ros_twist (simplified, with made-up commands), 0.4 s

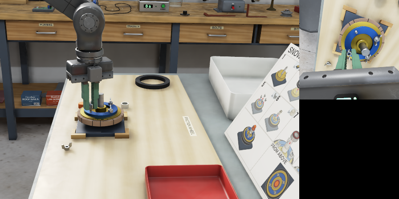R 504 -28 90, 0 0 -100, 91 42 0, 12. Base. Camera 581 -1016 500, 7 93 -37, 100 -7 4

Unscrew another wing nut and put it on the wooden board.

twist: {linear: {x: -0.002, y: -0.029, z: 0.105}, angular: {x: 0.00, y: 0.00, z: -0.39}}
gripper: {position: 0.000}
cmd_vel: {linear: {x: 0.000, y: 0.000}, angular: {z: 0.000}}
